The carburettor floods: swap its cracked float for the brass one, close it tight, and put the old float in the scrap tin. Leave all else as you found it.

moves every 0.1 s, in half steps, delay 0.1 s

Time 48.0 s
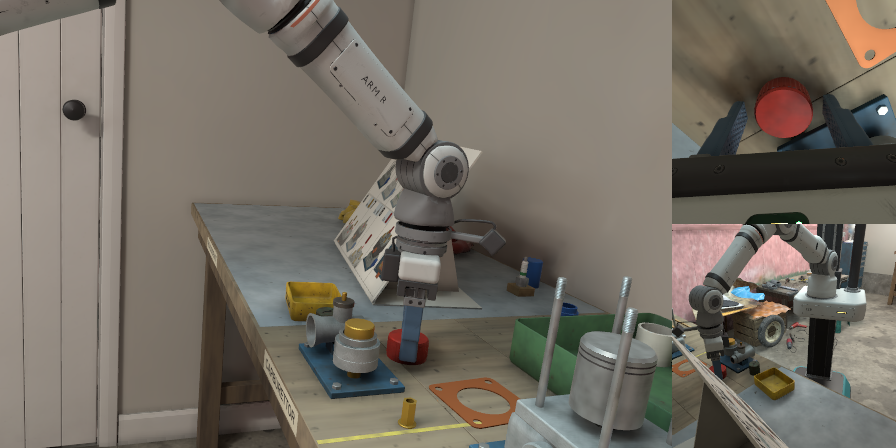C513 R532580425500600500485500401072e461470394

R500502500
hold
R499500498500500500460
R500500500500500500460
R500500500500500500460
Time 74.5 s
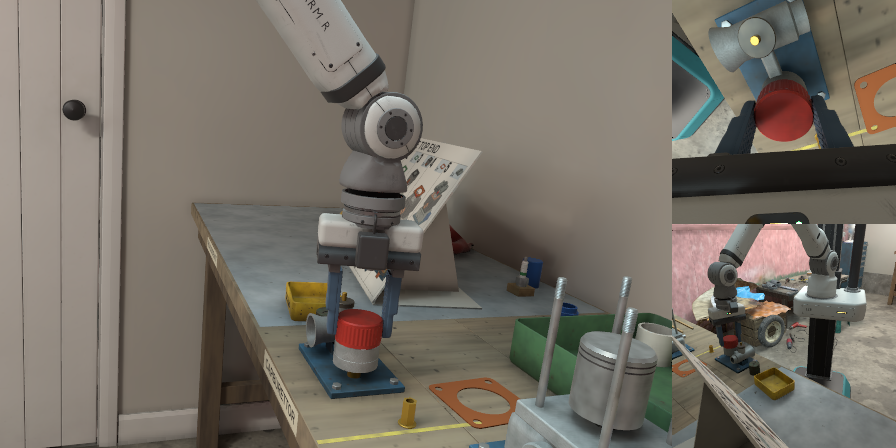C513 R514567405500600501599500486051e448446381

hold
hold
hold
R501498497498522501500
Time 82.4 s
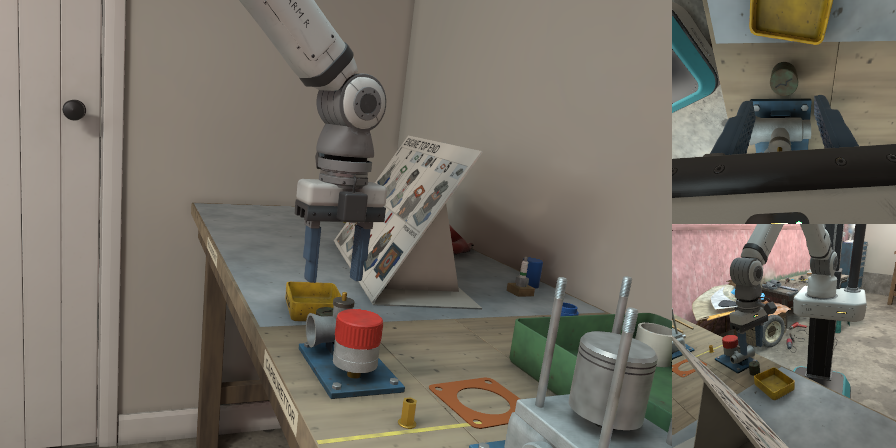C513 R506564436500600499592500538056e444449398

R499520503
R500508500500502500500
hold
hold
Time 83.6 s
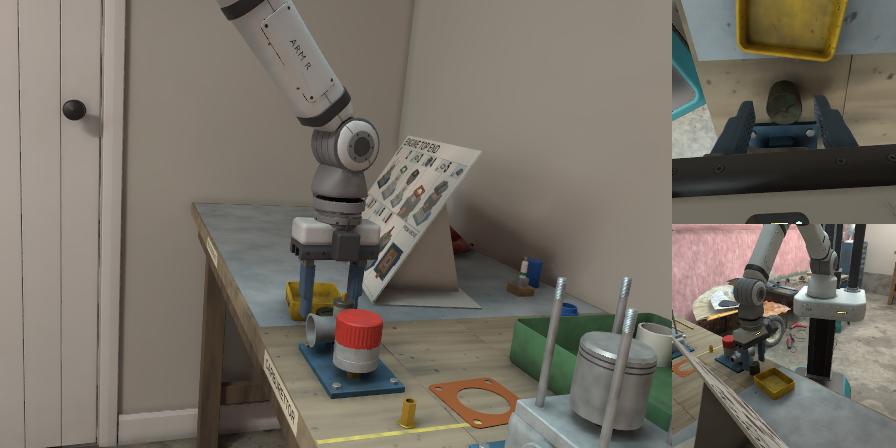C513 R505575436500600500593500537056e447454400

R500500500500500500460
R500500500500500500460
R500500500500500500460
R500498500502500499460
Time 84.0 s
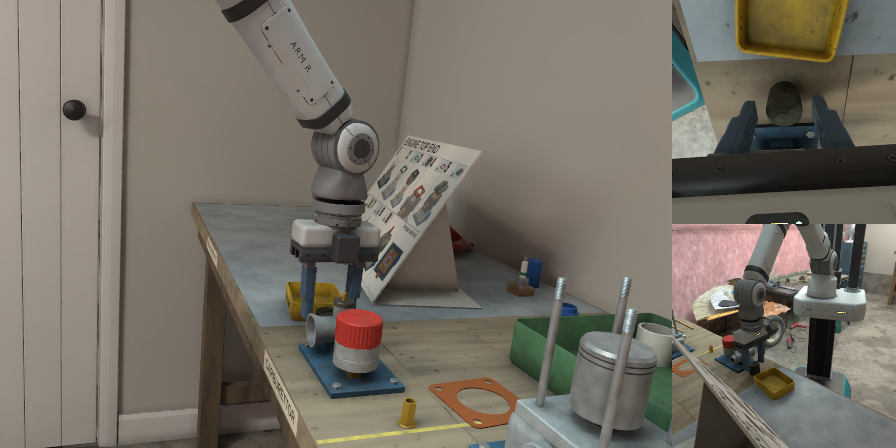C513 R505576436500600500593500537043e447454400

R500498500502500499460
R499498498500500500466
R499500498
R500500500
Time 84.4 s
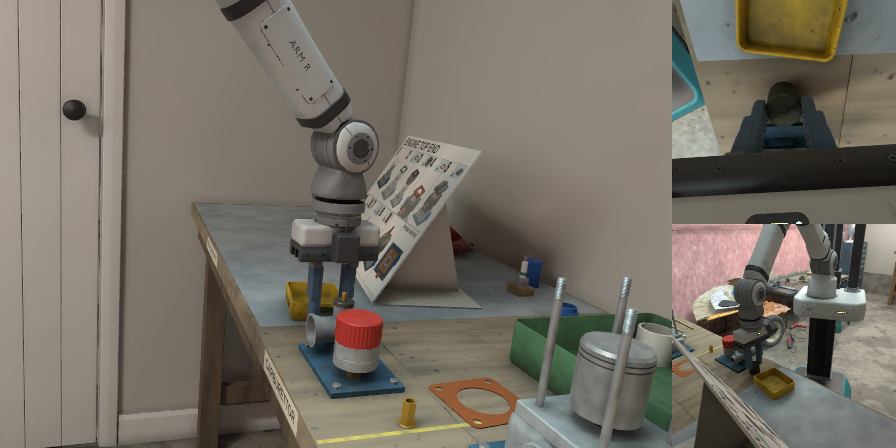C513 R505575436500600500593500537032e447454400

hold
hold
R500480500
R499456503500498500500
R496436514
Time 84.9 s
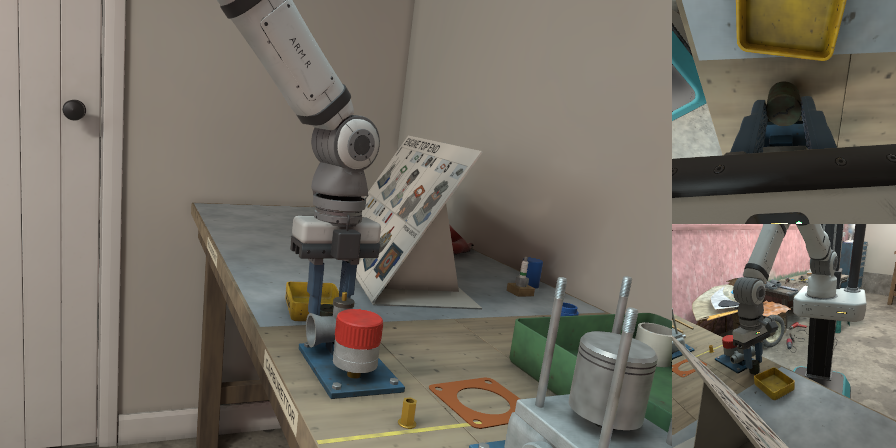C513 R506571436500600500593500537032e445452399

R493430532500496500500
R488448558
R484470579
R483492582500498500500
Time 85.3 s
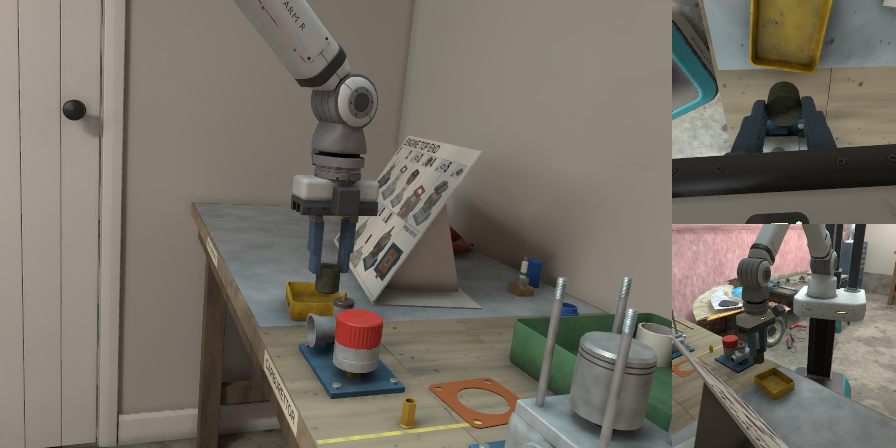C513 R503560447500600500592500539032e441449402

R486500571500496500500
R490506550
R493508532501496502500
hold
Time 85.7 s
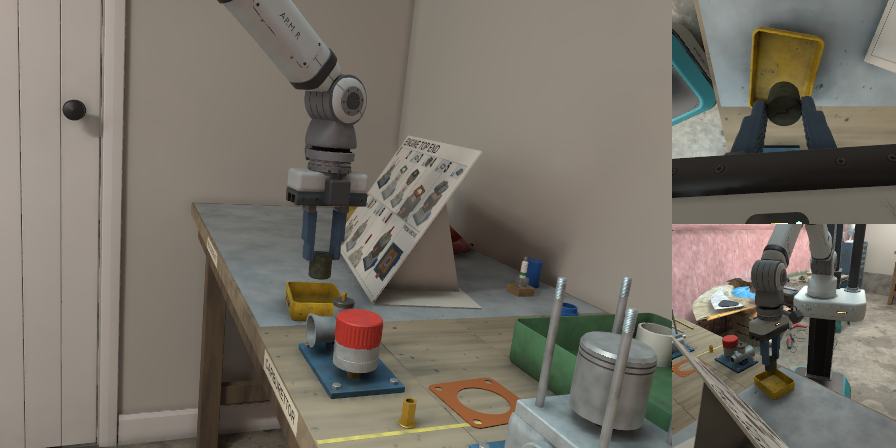C513 R501561459500600500591500541032e440453409

R499502503
hold
R500500500
R500500500
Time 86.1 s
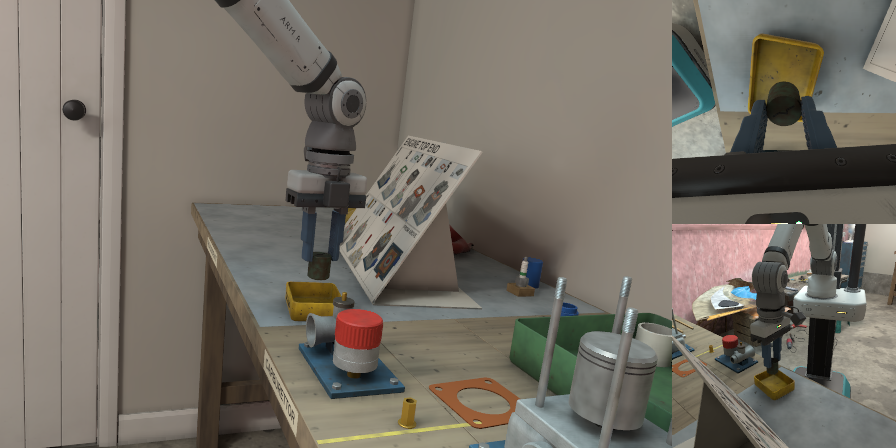C513 R501562459500600500591500542032e440454409

R497512502
R495526503
R495540503
R497544502
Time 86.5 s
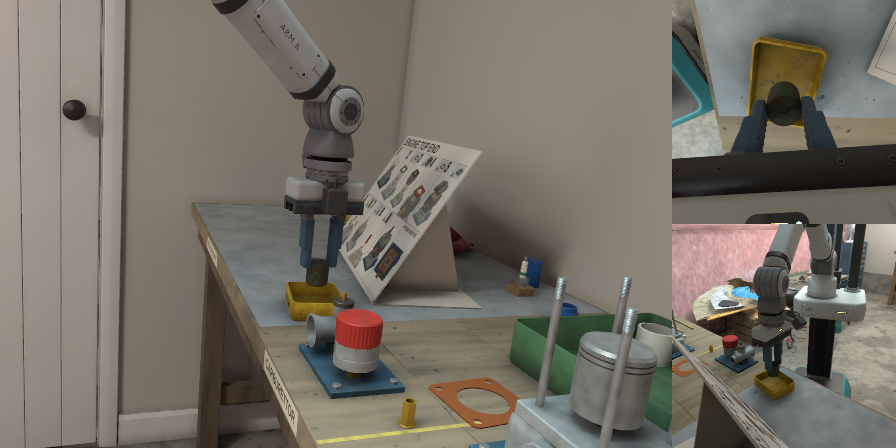C513 R500567460500600500591501542032e441456410

R498538501
R500528500
R500520500
R500514500500500500513
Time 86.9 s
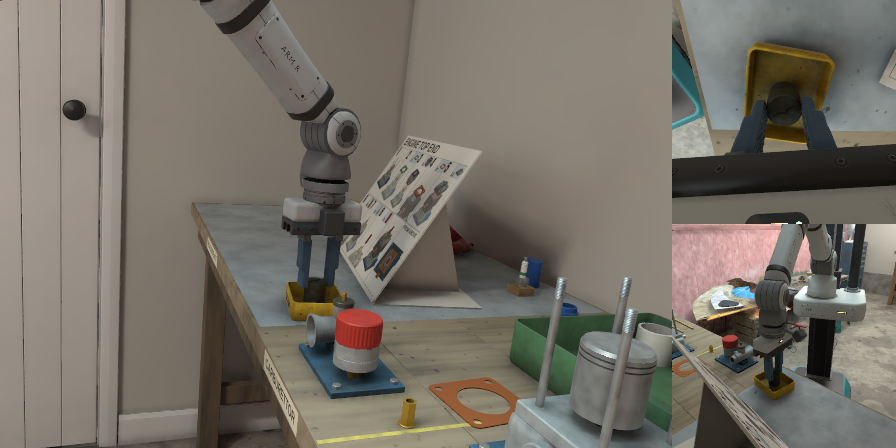C513 R500574460500600500591500542032e443459412

R500506500
hold
hold
hold
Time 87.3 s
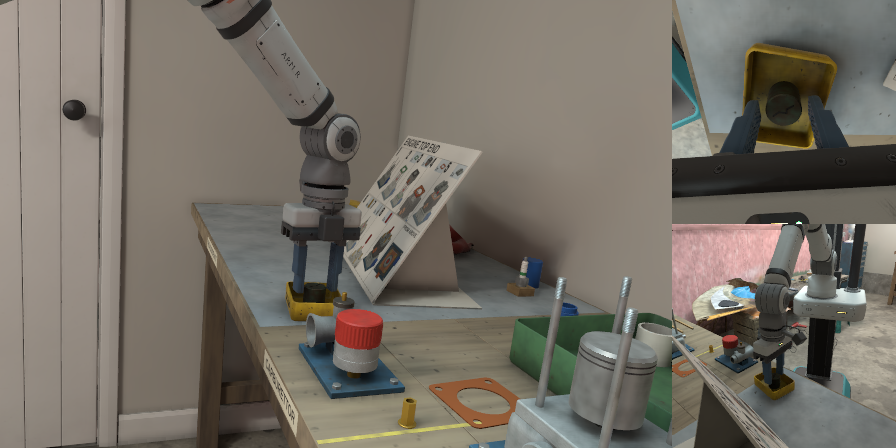C513 R500574460500600500591500542045e443460412

hold
R500482500
R499462498500500500525
R495438496
R487426489
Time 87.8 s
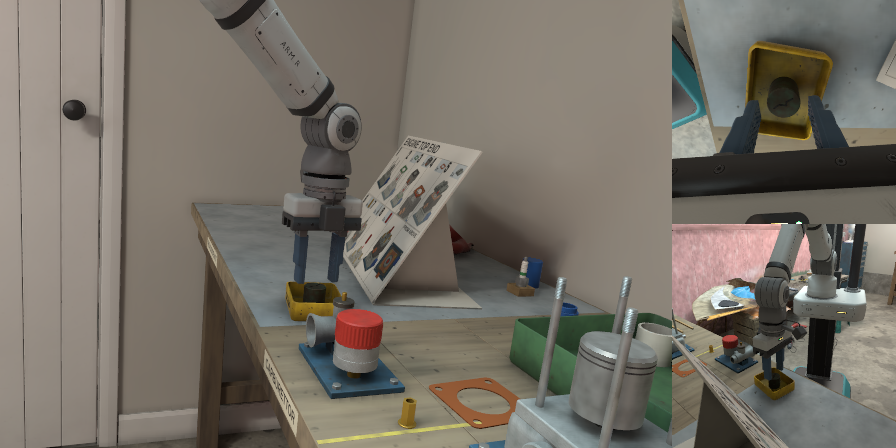C513 R500567460500600500591500542049e441456410

R472420477
R458422464
R449430456
R446440455
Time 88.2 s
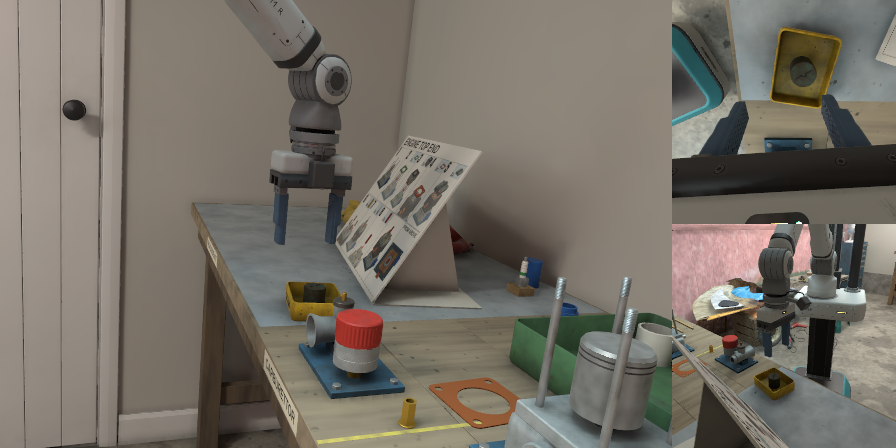C513 R491550452500600500591500542070e432442403

R453452460
R463462468
R473474478
R482482485
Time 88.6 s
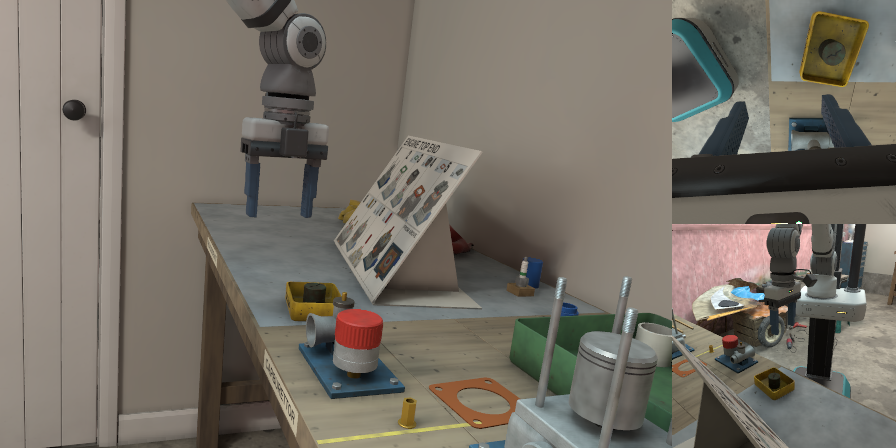C513 R484543446500600500591500542070e424433396

R491492493500500500500
hold
R500500500
hold
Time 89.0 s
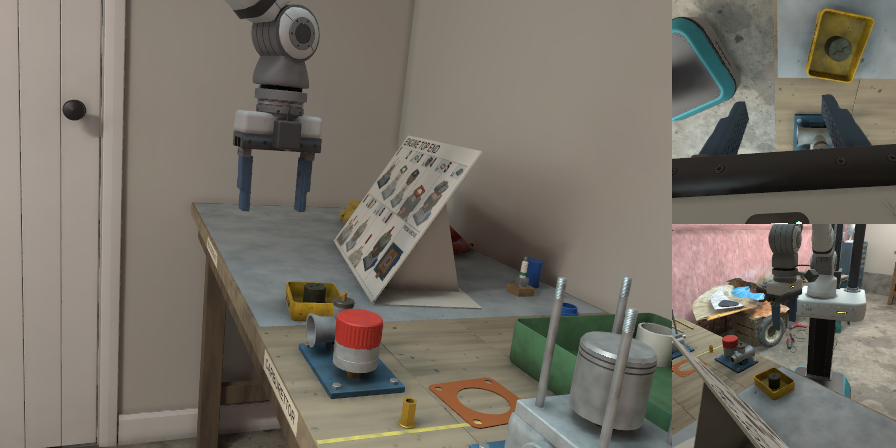C513 R483542446500600500591500542070e423432395

hold
hold
hold
hold
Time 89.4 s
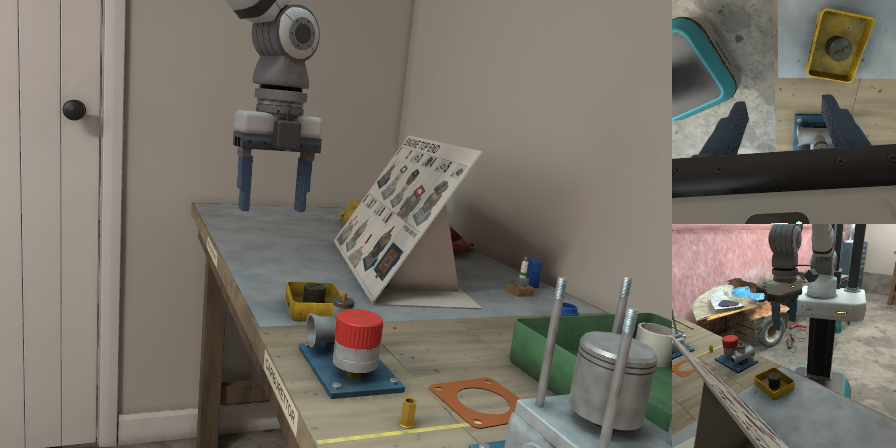C513 R483542446500600500591500542070e423432395

hold
hold
hold
hold
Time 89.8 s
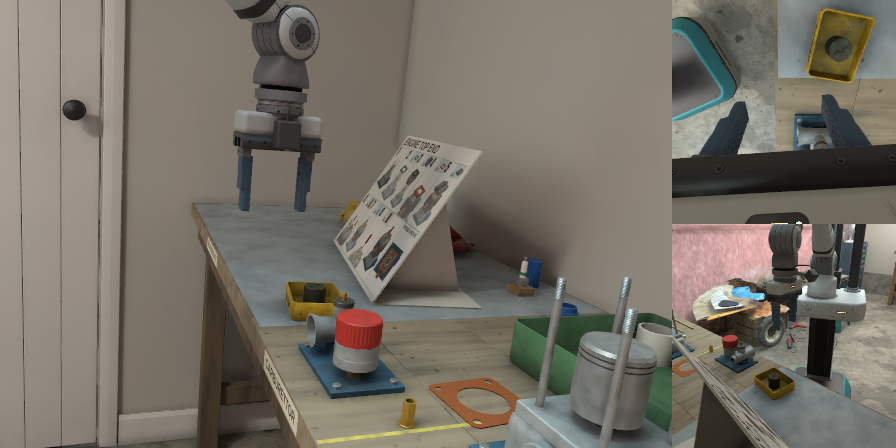C513 R483542446500600500591500542070e423432395

done
